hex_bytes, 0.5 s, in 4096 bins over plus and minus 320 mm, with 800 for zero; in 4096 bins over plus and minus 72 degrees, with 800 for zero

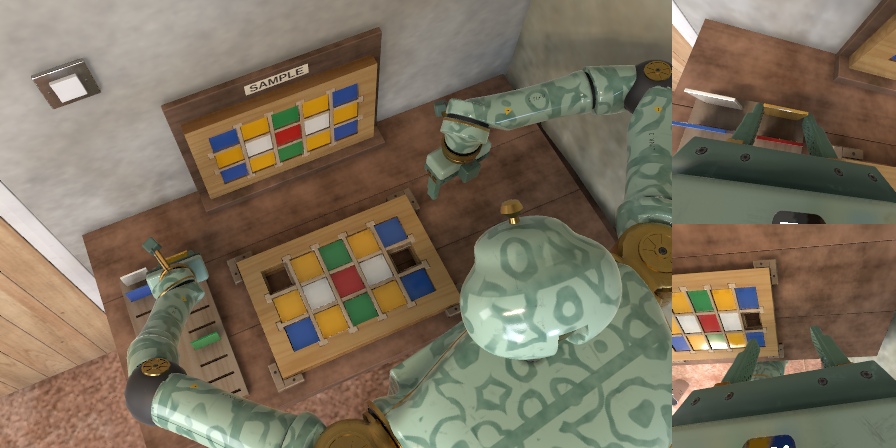R 195 1159 624, -1 100 0, 84 1 54, 72. L -361 1325 530, -25 76 59, 92 0 39, 55. Base. Camera 1384, -2 91 42, 100 2 0

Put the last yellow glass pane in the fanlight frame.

8008008008008008005888CD8F067780775C706977800800800
